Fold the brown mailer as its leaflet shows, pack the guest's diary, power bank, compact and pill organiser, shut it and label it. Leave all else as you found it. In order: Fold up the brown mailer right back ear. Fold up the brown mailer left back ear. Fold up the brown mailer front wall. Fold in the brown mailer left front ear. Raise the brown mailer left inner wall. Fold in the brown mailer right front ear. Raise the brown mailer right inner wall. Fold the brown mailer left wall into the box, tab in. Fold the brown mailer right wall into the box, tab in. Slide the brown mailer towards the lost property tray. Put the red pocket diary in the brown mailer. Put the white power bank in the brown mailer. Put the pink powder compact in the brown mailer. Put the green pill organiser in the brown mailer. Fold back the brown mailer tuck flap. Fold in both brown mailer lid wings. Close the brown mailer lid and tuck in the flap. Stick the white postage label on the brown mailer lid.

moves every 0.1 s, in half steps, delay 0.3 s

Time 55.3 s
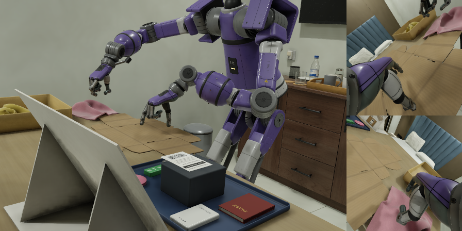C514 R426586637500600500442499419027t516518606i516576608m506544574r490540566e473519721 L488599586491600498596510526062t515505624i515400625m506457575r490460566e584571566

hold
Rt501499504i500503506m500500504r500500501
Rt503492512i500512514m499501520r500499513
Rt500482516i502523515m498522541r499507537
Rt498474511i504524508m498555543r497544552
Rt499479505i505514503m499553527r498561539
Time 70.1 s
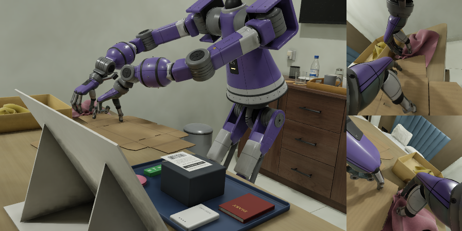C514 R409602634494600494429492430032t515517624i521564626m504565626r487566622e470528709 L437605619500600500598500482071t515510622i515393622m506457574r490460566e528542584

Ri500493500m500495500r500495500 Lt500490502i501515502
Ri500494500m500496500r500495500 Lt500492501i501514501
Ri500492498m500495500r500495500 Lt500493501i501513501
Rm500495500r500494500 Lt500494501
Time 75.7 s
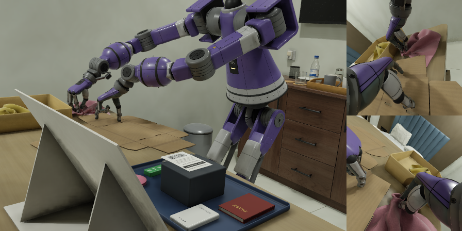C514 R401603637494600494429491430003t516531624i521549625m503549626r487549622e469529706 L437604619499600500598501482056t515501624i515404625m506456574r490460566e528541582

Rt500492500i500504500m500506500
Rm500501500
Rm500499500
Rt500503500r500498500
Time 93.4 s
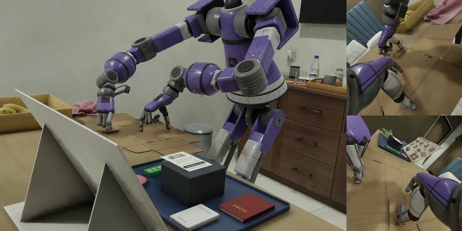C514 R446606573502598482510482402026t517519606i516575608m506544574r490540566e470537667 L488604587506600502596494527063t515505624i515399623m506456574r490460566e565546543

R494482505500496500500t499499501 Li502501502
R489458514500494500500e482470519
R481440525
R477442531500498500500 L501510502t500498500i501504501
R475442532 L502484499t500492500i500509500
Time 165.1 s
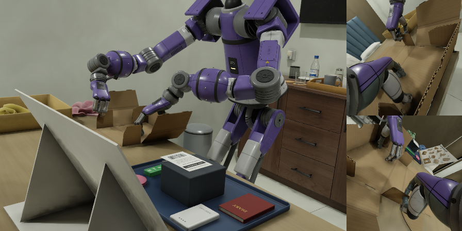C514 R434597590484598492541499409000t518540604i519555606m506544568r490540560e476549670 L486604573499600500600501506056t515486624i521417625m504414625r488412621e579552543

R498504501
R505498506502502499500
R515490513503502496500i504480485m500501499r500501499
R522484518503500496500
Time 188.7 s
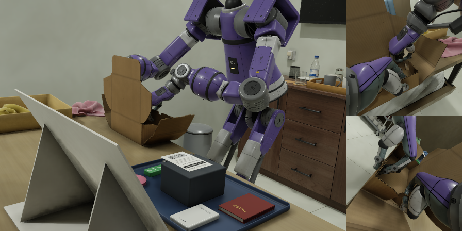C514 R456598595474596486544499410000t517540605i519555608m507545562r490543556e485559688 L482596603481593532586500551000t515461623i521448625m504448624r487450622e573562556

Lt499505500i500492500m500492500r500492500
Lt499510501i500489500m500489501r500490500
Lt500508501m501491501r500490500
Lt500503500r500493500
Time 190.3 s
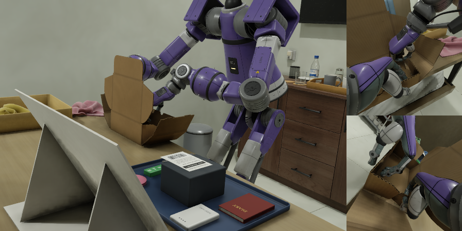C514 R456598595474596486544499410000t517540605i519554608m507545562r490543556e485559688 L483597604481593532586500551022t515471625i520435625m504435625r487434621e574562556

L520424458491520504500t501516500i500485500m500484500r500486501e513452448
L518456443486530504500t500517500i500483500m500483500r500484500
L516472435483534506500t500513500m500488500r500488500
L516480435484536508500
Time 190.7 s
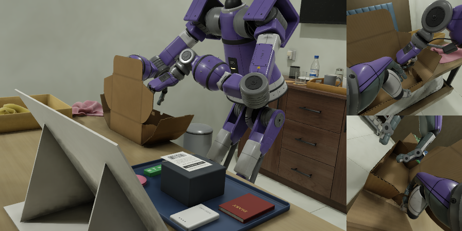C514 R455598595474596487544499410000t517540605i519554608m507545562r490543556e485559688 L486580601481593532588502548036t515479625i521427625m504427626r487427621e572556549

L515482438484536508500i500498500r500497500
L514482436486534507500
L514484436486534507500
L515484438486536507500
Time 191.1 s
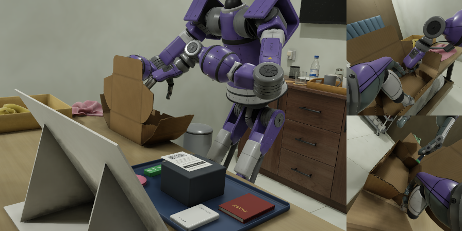C514 R455598595474596487544499410000t517540605i519554608m507545562r490543556e485559687 L490572589483595525596510526070t515496625i521411625m504410626r487410622e581546538

L515484438484536508500
L515484438484536508500
L516484435484534508500
L516484440486532507500
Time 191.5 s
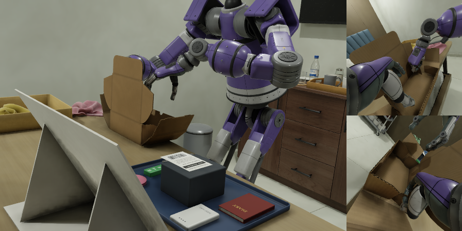C514 R455598595474596487544499410000t517540605i519554608m507545562r490543556e485559687 L493569576484597518599516500072t515497625i521410626m504410626r487409622e591535531

L513486448487528506500
L508488461489524505500
L505494478
hold
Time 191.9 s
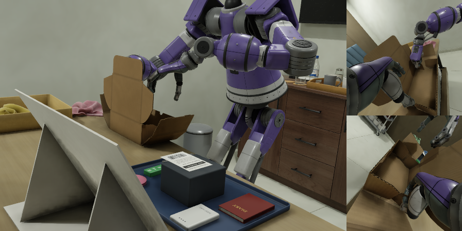C514 R455598595474596487544499410000t517540605i519554608m507545562r490543556e485559687 L497565562482598511594520474072t515497625i521410626m504410626r487409622e599526527

L499502498
hold
hold
hold
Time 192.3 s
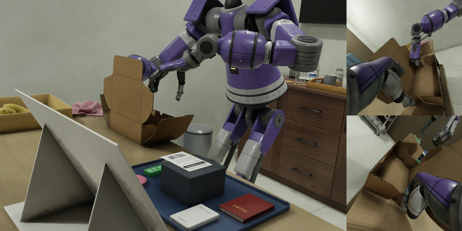C514 R455598595474596487544499410000t517540605i519554608m507545562r490543556e485559687 L498564557480598508590521463072t515497625i521410626m504410626r487409622e601524527

hold
R495504498
R494498496
R494498496
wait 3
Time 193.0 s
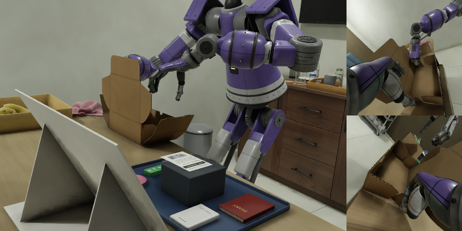C514 R455597594474596487544500410000t517540605i519554608m507545562r490543556e485559687 L498564557481598508591521463072t515497625i521410626m504410626r487409622e601524527

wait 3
L525508473503510505500t500497500i500504500m500505500r500505500
L551514443508518512500t500491500
L570518419512522516500i500504500m500505500r500505500
L576518412514524520500t500498500i500505500m500505500r500505500
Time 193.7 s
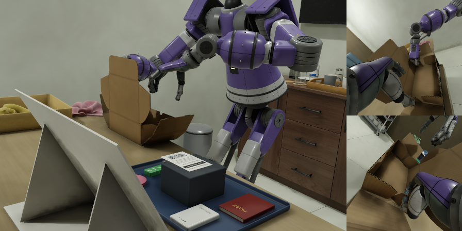C514 R455597594474596487544500410000t517540605i519554608m507545562r490543556e484559687 L498564557481598508591521463072t515497625i521410626m504410626r487409622e601524527

L577520409513526523500t500498500
L573526415513526523500t500497500i500502500m500501500e527504510
R500508500 L554550435512522521500t501483498i500508500m500504499
R503512501 L533574458512518516500t500499500i500501500m500501500
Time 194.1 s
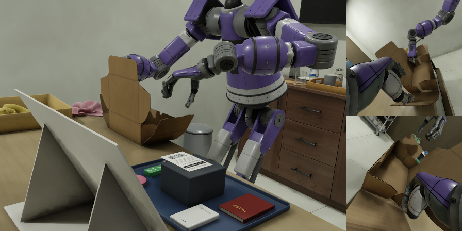C514 R454597594474596487544500410000t517540605i519554608m507545562r490543556e484559687 L510567543472594518582533453059t515489625i521415626m504416626r487416622e614521529

R504516503 L514586482510512511500
R501516502 L498572501505508506500t499508500
R498514501 L470536534504506505500m500499500
R498514501 L443498562504504503500e476516500
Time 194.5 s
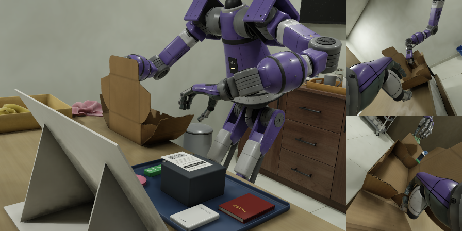C514 R455598594474596487544499410000t517540605i519554608m507545562r490543556e485559687 L522576529462587531567549445044t516480624i521422626m504420625r487418622e616526531

L437476569501504502500e478502495
L447472562500504500500
L451474560499506498500
L451482560498506496500
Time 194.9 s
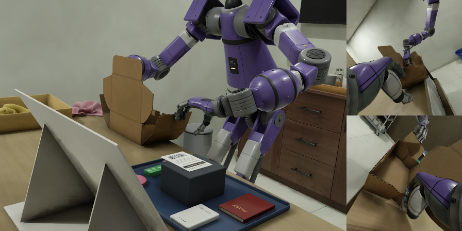C514 R455598594474596486544499410000t517540605i519554608m507545562r490543556e485559687 L517584535460584536563554444054t515488624i521419626m504419626r487418622e611534532

L449494561496504495500
L454504557493504494500
L458514548489506492500
L466522536488508488500e454498495
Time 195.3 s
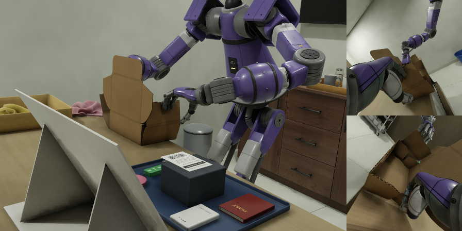C514 R455598595474596486544499410000t517540605i519554608m507545562r490543556e485559687 L506579548462585537561553441054t515488624i521419625m504419625r487418622e605534531

R498510501 L472528531483510483500
R497506499 L476532524480510481500i500498500
R497502499 L483534517477508480500
R495498498 L487534510475506479500
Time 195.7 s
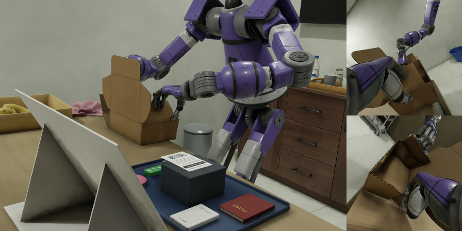C514 R455598594474596486544499410000t517540605i519554608m507545562r490543556e485559687 L498581558469589533561545435054t515488624i521420625m504419625r487418622e597536531

Rt504521484i505479484 L494536505479504483500
L496538502489504490500i500501500
R499502498 L501540497492502493500m500498501
L504538494492502493500t500497500i500503500r500503500
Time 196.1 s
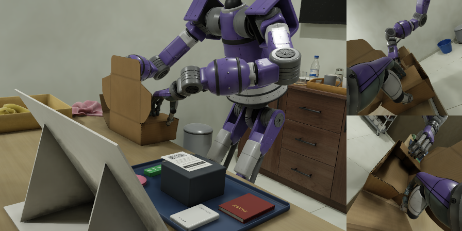C514 R455598594474596487544500410000t517540605i519554608m507545562r490543556e485559687 L495588562484597520562526426054t515488624i521418625m504420625r487418622e587534530

L507534492492500493500t500495500i500501500r500505500
L508532489492500493500t500495500i501500500r500505500
L509528487492502493500t500496500i501500500r501500500
L512526483490504493500t500496500i500501500r500499500
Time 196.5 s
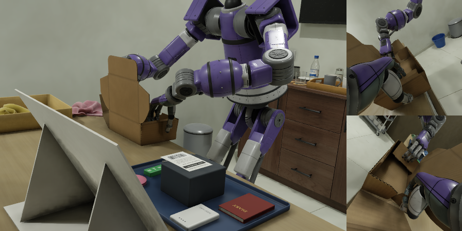C514 R454597594474596487544500410000t517540605i519554608m507545562r490543556e484559687 L495595561490599513562516423054t515487624i521419625m504417625r487419622e584535531

L515528480491502491500t500496500i499501500m500501500
L516530482493500490500i499501500m500501500r499500500
L510530489490500489500t500497500i500502500m500501500r500500501
L504528494490502489500t500497500i500502500m500500501r500501501
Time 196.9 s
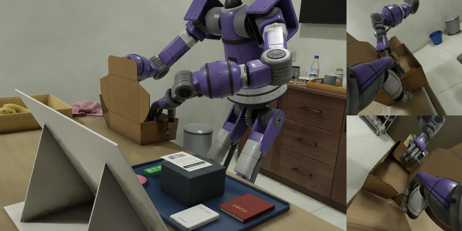C514 R454597594474596487544499410000t517540605i519554608m507545562r490543556e484558687 L496597560492599508561512421051t515482624i522416625m504415625r488418621e583535531

L504526494494502492500i500502501m500500501r500501501
L507522492500500496500t500498500r500501500e497500499
L510518489507500501500t500498500m500501500
L510514489511500504500t500498500i500502500m500501500r500501500
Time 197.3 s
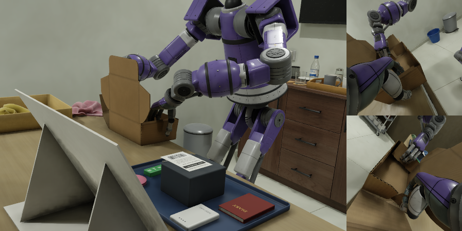C514 R454597594474596487544499410000t517540605i519554608m507545562r490543556e484559687 L496598559494600505560508420052t515478624i521411624m504411625r487414621e582535531

L509512491511500506500m500501500r500501501
L507508492512500507500t500498500i500502500m500501500
L504504494512498507500i500502501r500501500
L505504496511498506500r500501500
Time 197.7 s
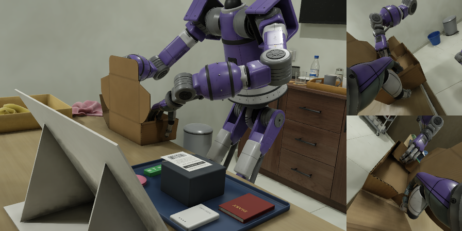C514 R455597594474596487544499410000t517540605i519554608m507545562r490543556e484559687 L496599559491599511559514420052t515475624i521408625m504408625r487412621e583535531

L503502496506500504500t500499500r500501500
Li500501500
L501500497t499499500
hold
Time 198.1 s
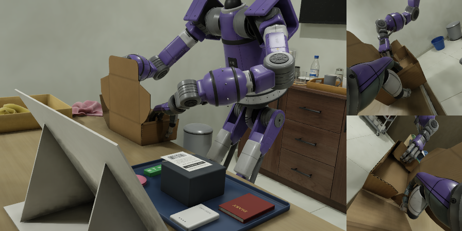C514 R455597594474596487544499410000t517540605i519554608m507545562r490543556e484559687 L497599558485597519558524423050t516474624i521409625m504408625r487411621e586538532

Lt500499500i500501500r500501500
Lt500499500
Lt500499500r500501500
Lt500499500m500501500
Lt500499500
Lt500499500
Lt501494498i500507501m500503500
Lt502480493i500516501m500508500r501504500
Lt504467484i500525498m500513499r501506500
Lt504469483i500526497m500513498r500507500
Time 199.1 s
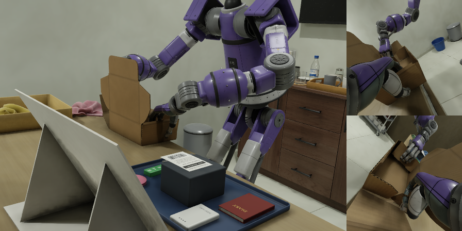C514 R454597594474596487544499410000t517540605i519554608m507545562r490543556e484559687 L497599558485597520558525422048t515470624i521408625m504408625r487410621e586538533

Lt504470484i499526496m500512498r500507500
Li499526496m500512498r500507500
Lm500512498
Lt504470484
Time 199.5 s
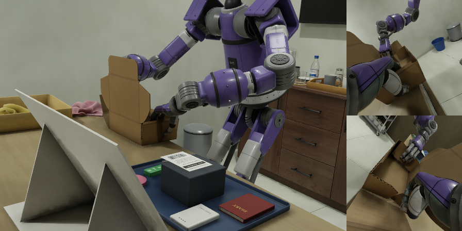C514 R455597594474596487544499410000t517540605i519554608m507545562r490543556e484559687 L497599558485597520558525422030t516460621i521415626m504414625r488415622e586538533

Lr500506499
Rt504522483
hold
hold
L500500500504498503500
L500500500507498506500
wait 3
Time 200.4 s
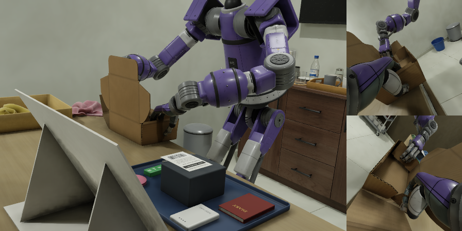C514 R454597594474596487544499410000t517541605i519554608m507545562r490543556e484559687 L497599558485597520558526423030t516460621i521416626m504416625r487417622e586539533

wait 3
Lt503471484
hold
hold
L498500501492500493500
L497502504480500485500
L496502506473500480500
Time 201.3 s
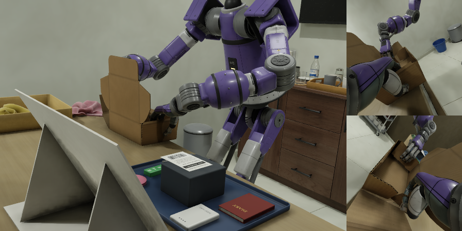C514 R454597594474596487544499410000t517541605i519554608m507545562r490543556e484559687 L497599558483596522558528423029t516460621i521416626m504416625r487417621e586539533

L498504505475500479500
L499506503482500486500t504466482i500525496m501511499r501505500e480480494
L502508499
Lt504463479i500523496m501509499
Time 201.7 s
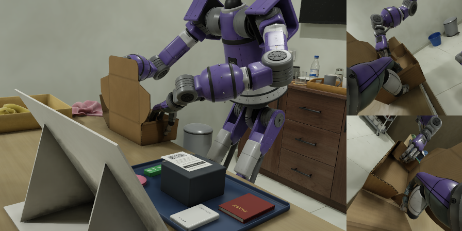C514 R454597594474596487544500410000t517541605i519554608m507545562r490543556e484559687 L497599558493599509559512420030t516462622i521418625m504418624r487419621e584536532

hold
hold
Rt502512492i502488493 L505508496508500503500
Rt500499500i500499500 L506506495516500510500
R497500499i500501500 L505506496512500507500
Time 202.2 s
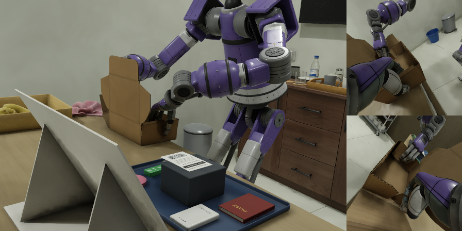C514 R454597594474596487544499410000t517541605i519554608m507545562r490543556e484559687 L496599558495600505560507420029t516463623i521419625m504418624r488420621e581534531

R496500500t499498500i499502500
R494498501t500498500i499503500 L500502500500500500500
R495492503t500499500i499500500
R501464506t500495501i499506500m500500502r500499502
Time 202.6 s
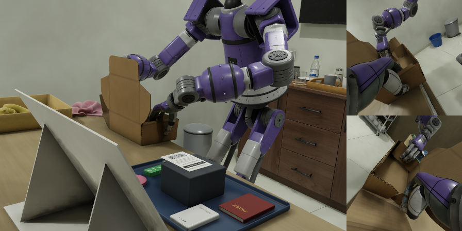C514 R454597594474596487544500410000t517539605i519555608m507545562r490543556e484559687 L497599558490599513559517421029t516461623i521418625m504418624r488419621e584536532

R507438510t501497501i500503500m500499506r500499505
R512422512499508498500t500492502i499507499m500498507r500499505
R513430514498518496500t500488501i499510499m500499507r500499506
R514456511496526495500t499485501i498515499m499500506r500499505
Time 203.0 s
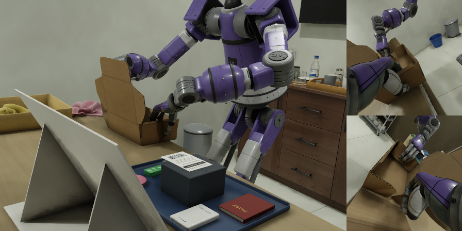C514 R454595595474596487544500410000t517537606i518558608m507545563r490542556e483558687 L497599558489598514559517421029t516461623i521418625m504418624r488419621e584536532

R513480509495532494500t498486503i498516504r500499504
R513496505496534491500t497484511i498517513
R512498503496536491500t499486514i499513515r500500501
R512498503496536491500t500491511
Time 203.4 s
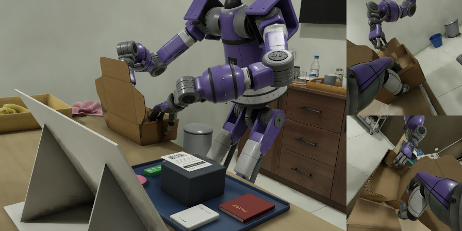C514 R456581598474596488534498406018t517524607i517570607m506543572r490541563e482556691 L497599558489599514559517421029t516461623i521418625m504418624r488419621e584536532

R511496506494534492500i500502504
R511496506495534494500i500500501
R511498506497536493500t500499500
R511498506496536491500
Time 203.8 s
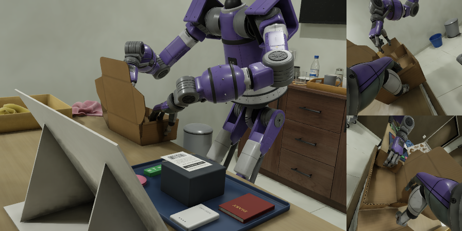C514 R459580599478597491509493401045t515506622i515589623m506543574r490540566e486559693 L497599558489598514559517421029t516461623i521418625m504418624r488419621e584536532

R512498507496536491500
R511496506495536494500
R513496505495536494500
R511498506497534493500
